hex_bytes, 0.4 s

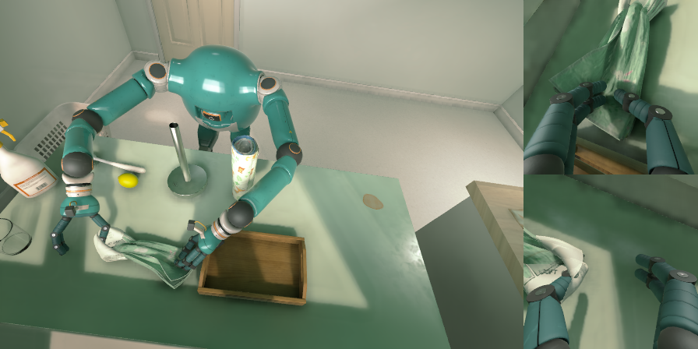R -448 715 245, 6 65 -75, -94 -21 -26, 70, tips 0 -44 146, 12 43 147, -12 43 147. L -166 733 223, -71 62 -35, -10 40 91, 10, tips 0 13 144, 12 -14 147, -12 -14 147. Camera 1511, 8 80 60, 100 -10 0

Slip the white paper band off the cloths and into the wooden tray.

75E9677C08008008008AC8007DB7FE800800800800800800802800801800800800D0D80080F80B800800800800800800
